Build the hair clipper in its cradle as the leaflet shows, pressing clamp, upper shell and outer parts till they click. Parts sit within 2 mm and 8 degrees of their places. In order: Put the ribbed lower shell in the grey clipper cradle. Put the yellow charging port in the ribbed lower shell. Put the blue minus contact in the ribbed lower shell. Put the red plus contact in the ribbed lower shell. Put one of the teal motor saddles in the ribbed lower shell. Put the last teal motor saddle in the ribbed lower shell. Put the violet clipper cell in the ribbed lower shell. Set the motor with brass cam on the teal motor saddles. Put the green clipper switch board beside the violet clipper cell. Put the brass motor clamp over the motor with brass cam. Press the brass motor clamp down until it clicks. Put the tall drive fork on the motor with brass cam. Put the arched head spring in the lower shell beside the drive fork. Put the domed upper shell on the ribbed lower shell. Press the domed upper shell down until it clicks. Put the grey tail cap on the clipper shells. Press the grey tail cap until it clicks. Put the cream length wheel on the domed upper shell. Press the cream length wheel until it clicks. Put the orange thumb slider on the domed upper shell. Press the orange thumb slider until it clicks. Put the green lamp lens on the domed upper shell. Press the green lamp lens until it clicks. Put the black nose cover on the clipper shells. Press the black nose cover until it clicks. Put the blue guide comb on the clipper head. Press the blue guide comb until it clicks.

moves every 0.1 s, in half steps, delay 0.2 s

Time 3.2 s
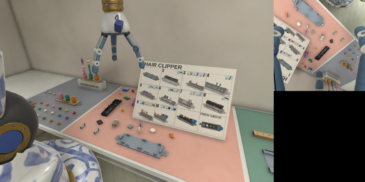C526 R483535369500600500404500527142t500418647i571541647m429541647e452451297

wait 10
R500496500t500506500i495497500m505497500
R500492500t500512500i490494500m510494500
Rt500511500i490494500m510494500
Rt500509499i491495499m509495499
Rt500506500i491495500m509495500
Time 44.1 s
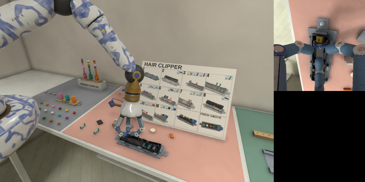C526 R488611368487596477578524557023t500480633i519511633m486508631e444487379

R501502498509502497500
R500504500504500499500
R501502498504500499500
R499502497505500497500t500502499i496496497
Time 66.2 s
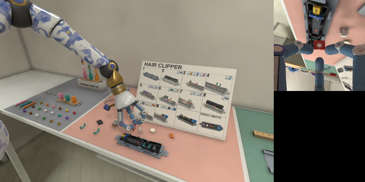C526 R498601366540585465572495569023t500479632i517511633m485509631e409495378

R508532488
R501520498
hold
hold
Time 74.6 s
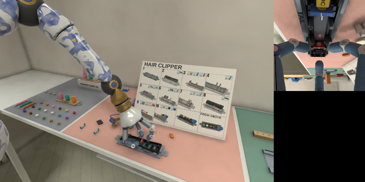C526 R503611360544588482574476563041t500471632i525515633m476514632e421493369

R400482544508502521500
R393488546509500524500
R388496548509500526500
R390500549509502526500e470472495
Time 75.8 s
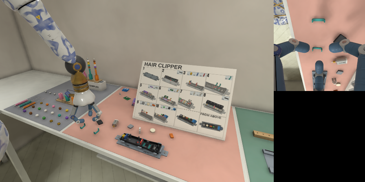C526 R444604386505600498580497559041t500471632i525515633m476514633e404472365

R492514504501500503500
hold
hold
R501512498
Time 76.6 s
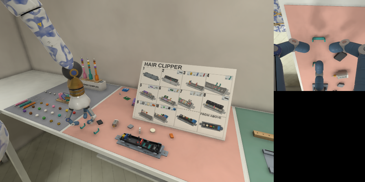C526 R435610389500600500581500559041t500471632i525515633m476514633e406475367

R500514500
R500506500
hold
hold
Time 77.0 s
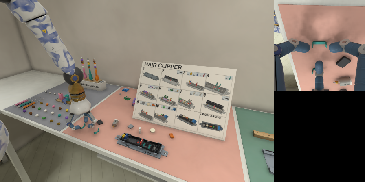C526 R435616389500600500581500559041t500471632i525515633m476514633e408479369

Rt500506500i495497500m504498500
hold
Rt500506500m504498500
Rt500500499i499499499m501499500
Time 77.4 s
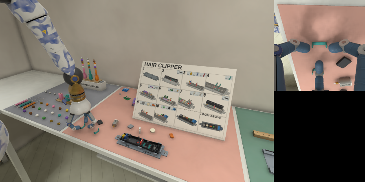C526 R435616389500600500581500559037t500474633i523513633m477513633e408479369

Rt500501498i496497497m503498498
hold
R500498500t500503499m503499498
R500492500
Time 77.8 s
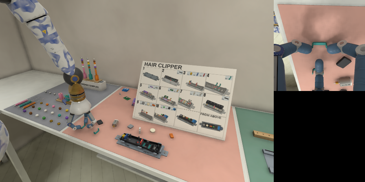C526 R435616389500600500581500559032t500475632i521513632m480511632e408479369

R507480498
R518464491i498496499
R541456482499500497500
R571454468497500495500
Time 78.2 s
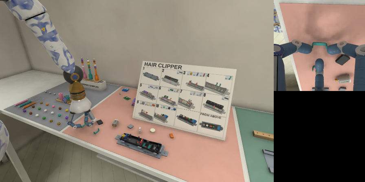C526 R436614388500600500581500559030t500475632i520513632m482511630e408478368

R595460459495500494500
R609464453496500492500
R614476450495502490500
R617486449495502490500
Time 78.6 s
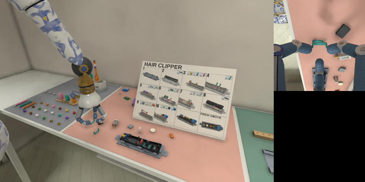C526 R450605382503600499581498559030t500476632i520513633m482511630e410473362

R617494449495502490500
R619498450495502488500e545532491
R616502451495502488500
R611508454495502488500
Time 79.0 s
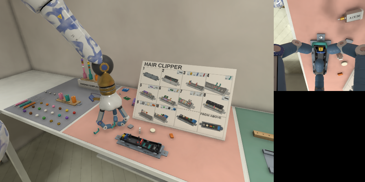C526 R478601370510599495581495558030t500476632i520513633m482511630e420476358

R602516457495500488500
R582524465497500491500
R556530476
R526534490499500496500
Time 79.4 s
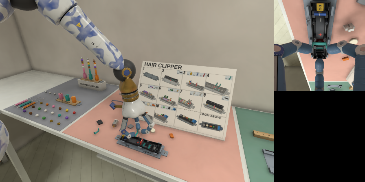C526 R501604360517598491581491558030t500476632i520513633m482511630e431485355

R507528498
R499514502
hold
Ri498495498
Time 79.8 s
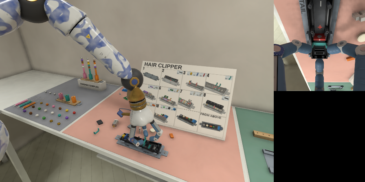C526 R506609358519598490581490558030t500476632i520513633m482511630e436492354

hold
hold
R500502500
R500504500497498501500
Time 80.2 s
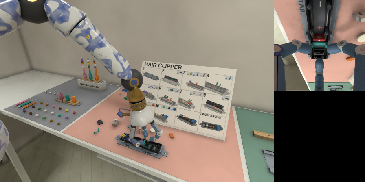C526 R506610358520598491581489558030t500475632i521512633m482511630e436492354

R500508500
R500512500
R498510499
R498506499
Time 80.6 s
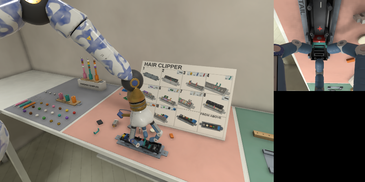C526 R506611358519598490581490558030t500475632i521512633m482511630e436493355

R498504499
R500504500
R499502502
R497502501
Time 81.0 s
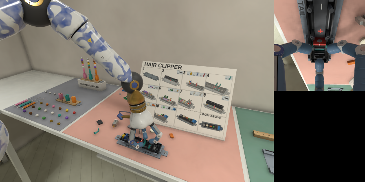C526 R506613358519598490581490558030t500475632i521512633m482511630e437494355

R497502501
R500502500
R503502499
R505502497
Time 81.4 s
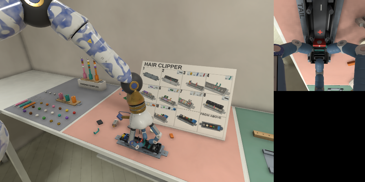C526 R506613358519598490581490558030t500475632i521512633m482511630e437494355

hold
hold
hold
hold
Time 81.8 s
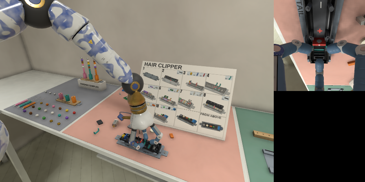C526 R507613358519598490581490558030t500475632i521512633m482511630e437495355

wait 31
Rt500502499i498497499
Rt500501499i499499499
Rt500499500i501500500
Ri501501500m499501500
Rt500498500i502501500m498501500
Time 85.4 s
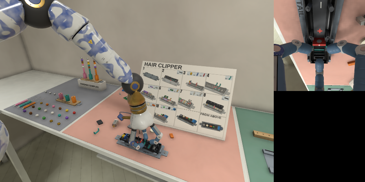C526 R507613358519598490581490558030t500475632i521512633m482511630e437495355

Rt500496500i503502500m495503501
Rm495503501
Ri502501500
hold
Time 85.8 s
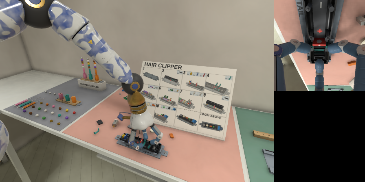C526 R507614358519598490581490558036t500472632i523514633m480512631e437495355

Ri501501500
R498496499i501501500
R491482503i501500500
R481466507m499500501
R457462518503502505500
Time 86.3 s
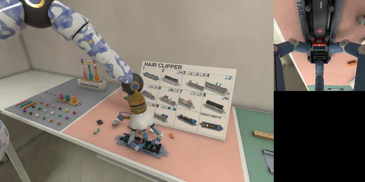C526 R506613358519598490581490558041t500471632i525515633m477514631e437495355

R430466528504504508500
R410476539505504510500
R396486543506504513500m499500500
R392494543506506514500
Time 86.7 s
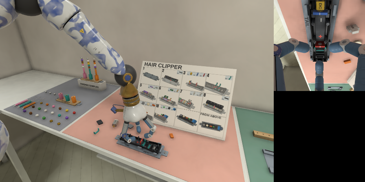C526 R498606361517598491582491557041t500471632i525514633m476514632e431486356

R392500543506506513500
R399502541506504513500
R404500539506504513500
R418502533505504510500
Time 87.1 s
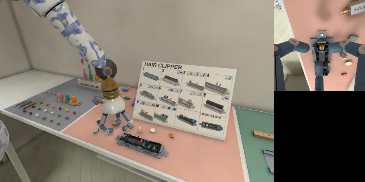C526 R475605371509600495584495554042t500471632i525514633m475514632e422478358

R433504527504504508500e475490511
R457512518502502507500e490502512
R481520508e504510508
R493518502501500503500e508510502
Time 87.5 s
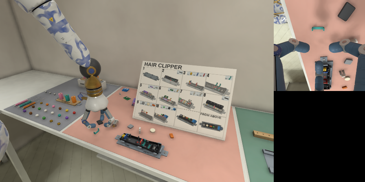C526 R456605378502600499586499551042t500471632i525514633m475514632e415474360

hold
hold
hold
R501514498
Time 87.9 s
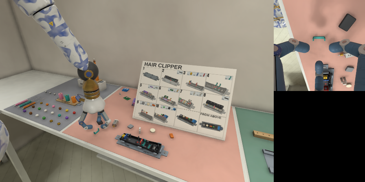C526 R454608379500600500586500551042t500471632i525514633m475514632e416476361

R501526498
R501530498
R500528500
R500520500
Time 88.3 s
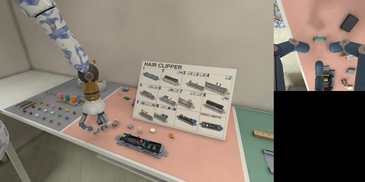C526 R454610379500600500586500551042t500471632i525514633m475514632e417477362

R500514500
R500506500
hold
hold
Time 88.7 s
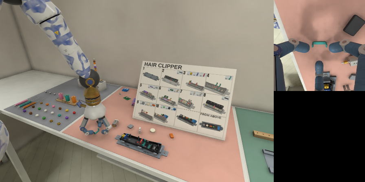C526 R454616379500600500586500551042t500471632i525514633m475514632e419481363

Rt500506500i496498500m504498500
hold
Ri496498500m504498500
Rt500503500i496498500m503498500
Rt500500499i497498498m502499499
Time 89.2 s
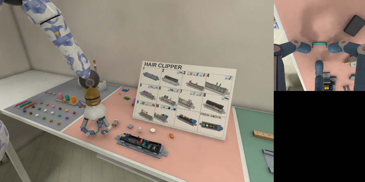C526 R454616379500600500586500551035t500475632i523513633m478513632e420481363

Ri497497498m502499499
R500498500t500502498i496496497m503498498
R500494500i497497498m503499499
R505480497
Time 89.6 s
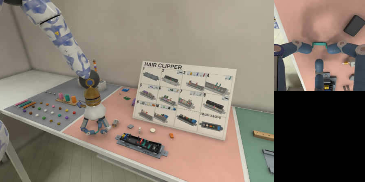C526 R454616379500600500586500551032t500476632i521513633m480511632e419481363

R515462492499500497500
R536450484499498496500t500503499i498496499
R565448474498496493500
R591456464494496492500
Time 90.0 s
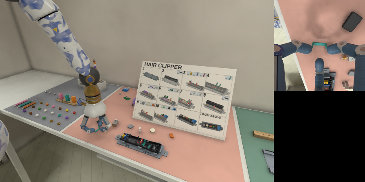C526 R455612378501600500586500551030t500475632i520513632m483510631e418478362

R608468457493498489500
R616484453494496487500
R620494452494496487500
R618500452494496487500
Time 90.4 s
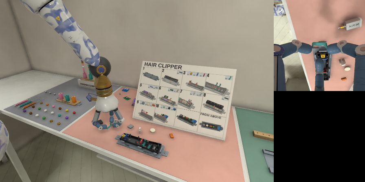C526 R473602371506600497585496553030t500475632i521513633m483510631e421476357

R613506454495496488500
R601514459495496488500
R582522465495498488500
R553530479
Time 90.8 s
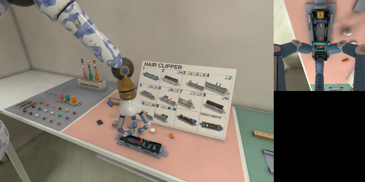C526 R498602361514599493582492556030t500476632i521513633m483510631e432484353

R526536491499498496500
R507530498
R500514500501500498500i497495498
hold
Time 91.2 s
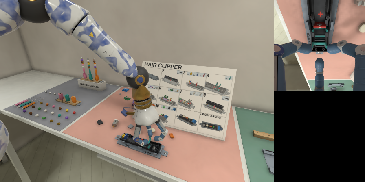C526 R511608356519598491581490558030t500476632i521513633m483510631e439493352

hold
R499500502500498500500
R501504503498494499500
R502508501
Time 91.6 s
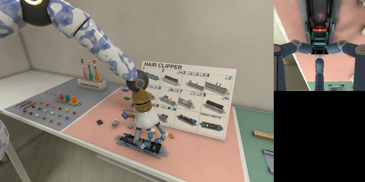C526 R511610356520598491581489558030t500475632i521512633m483510631e439494352

R500512500
R500510500
R500506500
hold
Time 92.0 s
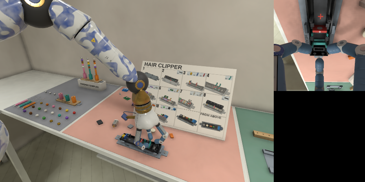C526 R511612356520597491579489560030t500475632i521512633m483510631e439495352

R498502499
R497504501
R497504501
hold
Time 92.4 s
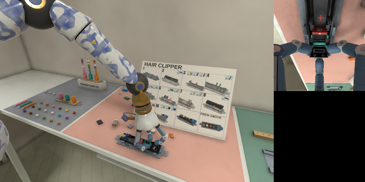C526 R511612356520597491579489560030t500475632i521512633m483510631e440496352

R500502500
R503502499
R503502497
R503502499
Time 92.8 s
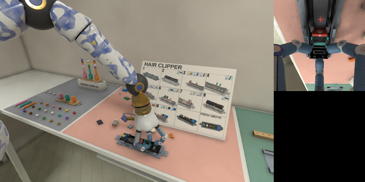C526 R511613356520597491579489560030t500475632i521512633m483510631e440496352

hold
R500500500
hold
hold
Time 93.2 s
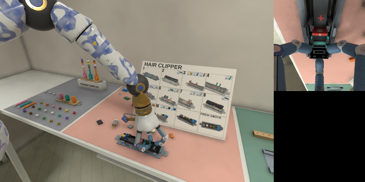C526 R511613356520597491579489560030t500475632i521512633m483510631e440496352

hold
hold
hold
hold
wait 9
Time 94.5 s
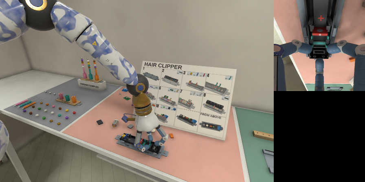C526 R511613356520597491579489560030t500475632i521512633m483510631e440496352

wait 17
Rt500502499i498496498
Rt500501500i499498499
Rt500499500i501500500
Ri501501500m499501500
Rt500498500i502501500m498501500
Rt500496500i504502500m494503501
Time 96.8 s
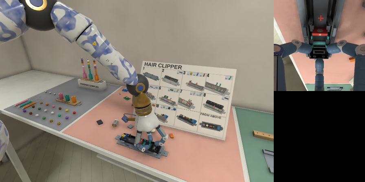C526 R511613356520597491579489560030t500475633i521512633m483510631e440496352

Rt500497500i503502500m493503501
hold
Rm497502501
hold
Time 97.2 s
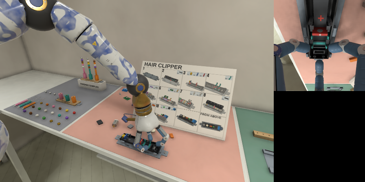C526 R511613356520597491579489560038t500472633i524514633m479512631e440496352

R500498500
R492482498499498502500
R483462495499496504500
R457456484498490508500e476448497
R427462473494484513500
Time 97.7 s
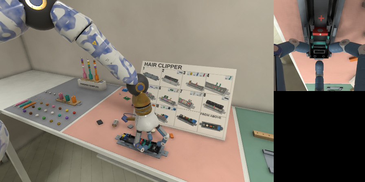C526 R511613356520598491579489560041t500471633i525515633m476514632e440495352

R406474466493480517500
R398484465490478518500
R407494468490480518500
R421500473491482514500
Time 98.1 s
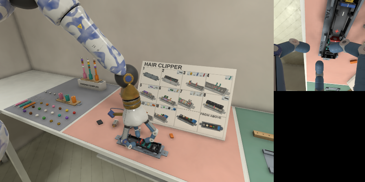C526 R500605352515598490574496567041t500471633i525515633m476514632e434482350

R440504479493486510500
R455504484495490509500
R475502492
hold
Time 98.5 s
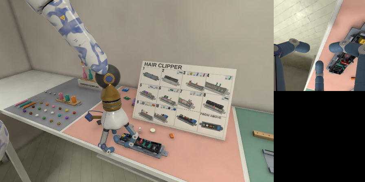C526 R479604345506599485562508578041t500471633i525515633m476514632e429475349

R500500500497500501500
hold
hold
hold
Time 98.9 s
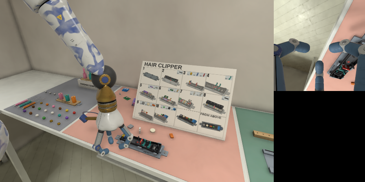C526 R476604344504599484561510579041t500471633i525515633m476514632e428475349

B503499500
B508495500
B516491500
B523487500
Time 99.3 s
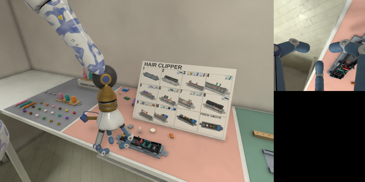C526 R477604344504599483561511579041t500471633i525515633m476514632e428475350

B529484500
B533481500
B537479500
B540478500
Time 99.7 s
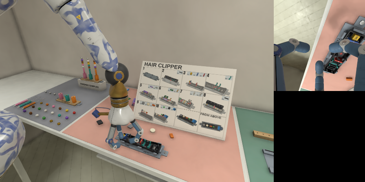C526 R487604351504599483561511579041t500471633i525515633m476514632e437475356

B543476500
B544476500
B542477500
B541477499
